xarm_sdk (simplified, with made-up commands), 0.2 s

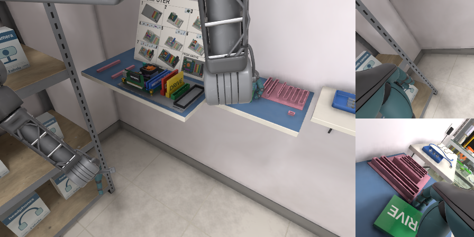R 383 -420 895, 0 0 -100, -25 -97 0, 80, tips 15 -1 125, 23 95 125, 7 95 125, -10 40 66. L 75 111 632, -1 0 -100, -88 -48 1, 96, tips 15 12 123, 21 -106 124, 4 -106 125, -13 -107 122. Camera -371 -267 1364, 76 11 -64, 15 -99 0
right.set_servo_cartesian([383.3, -419.8, 895.4, 179.8, 0.0, -14.5])
right.set_gripper_position(710)
right.move_thumb(15.2, -0.6, 124.7)
right.move_index(23.4, 94.6, 125.4)
right.move_middle(6.5, 94.6, 125.4)
right.move_ring(-10.1, 40.3, 66.5)
left.set_servo_cartesian([74.8, 111.4, 631.9, 179.6, 0.3, -61.4])
left.set_gripper_position(850)
left.move_thumb(15.0, 12.0, 123.1)
left.move_index(21.1, -105.7, 124.2)
left.move_middle(4.0, -106.2, 125.3)
left.move_ring(-12.6, -106.9, 121.5)

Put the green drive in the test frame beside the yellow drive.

right.set_servo_cartesian([383.3, -419.7, 895.5, 179.9, 0.0, -14.5])
right.set_gripper_position(639)
right.move_thumb(15.3, 3.3, 124.7)
right.move_index(23.4, 89.6, 125.4)
right.move_middle(6.5, 89.6, 125.4)
right.move_ring(-10.1, 40.3, 66.6)
left.set_servo_cartesian([74.9, 111.4, 631.9, 179.6, 0.3, -61.4])
